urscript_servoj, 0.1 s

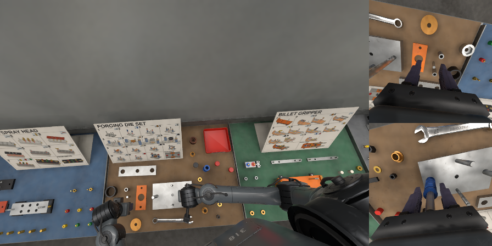R joints -9 19 -59 99 -10 -78 96, 167 -27 91, 0 0 -100, 42 91 0, 46. L joints -27 -2 5 109 -6 -82 -26, 265 265 126, 0 0 -100, 44 90 0, 45. Torso joints 768. Base. Head -29 69. Camera 209 -27 995, 32 -17 -93, -48 -88 0
servoj([-0.1525, 0.3374, -1.0266, 1.7364, -0.1790, -1.3666, 1.6687]) # right
rq_move(129) # right
servoj([-0.4725, -0.0287, 0.0874, 1.9068, -0.0971, -1.4364, -0.4477]) # left
rq_move(132) # left
set_torso([0.768])
set_base([0.000, 0.000, 0.0000])
set_head([-0.5002, 1.1980])

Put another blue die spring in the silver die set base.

servoj([-0.1913, 0.3377, -0.9552, 1.8203, -0.2075, -1.4318, 1.6333]) # right
servoj([-0.5670, 0.0566, -0.0843, 1.9405, -0.0152, -1.3740, -0.3369]) # left
rq_move(155) # left
set_base([0.000, 0.000, -0.0003])
